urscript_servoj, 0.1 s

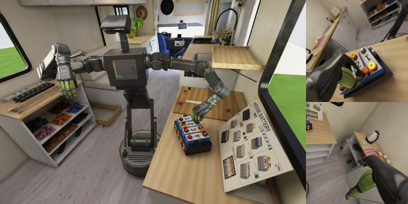R joints 86 63 -46 129 -92 95 -139, 380 -210 382, 0 -1 -100, 92 39 0, 96, tips 15 -12 123, 21 106 124, 4 106 125, -13 107 122, -28 104 102. L joints -19 80 15 88 117 -81 -87, 341 473 136, 1 0 -100, -22 97 0, 14, tips 16 -27 124, 16 -66 125, 6 -45 70, -10 -41 62, -22 -40 56. Torso joints 458. Base. Camera 1005 282 726, -82 -10 -56, -7 100 -7
servoj([1.4981, 1.0917, -0.8102, 2.2508, -1.6014, 1.6596, -2.4290]) # right
rq_move(0) # right
set_thumb([0.015, -0.012, 0.123]) # right
set_index([0.021, 0.106, 0.124]) # right
set_middle([0.004, 0.106, 0.125]) # right
set_ring([-0.013, 0.107, 0.122]) # right
set_little([-0.028, 0.104, 0.102]) # right
servoj([-0.3332, 1.3890, 0.2588, 1.5294, 2.0501, -1.4126, -1.5171]) # left
rq_move(219) # left
set_thumb([0.016, -0.027, 0.124]) # left
set_index([0.016, -0.066, 0.125]) # left
set_middle([0.006, -0.045, 0.070]) # left
set_ring([-0.010, -0.041, 0.062]) # left
set_little([-0.022, -0.040, 0.056]) # left
set_torso([0.458])
set_base([0.000, 0.000, 0.0000])

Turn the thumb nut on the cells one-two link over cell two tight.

rq_move(255) # left
set_thumb([0.015, -0.042, 0.121]) # left
set_index([0.018, -0.050, 0.122]) # left
set_base([0.000, 0.000, 0.0003])
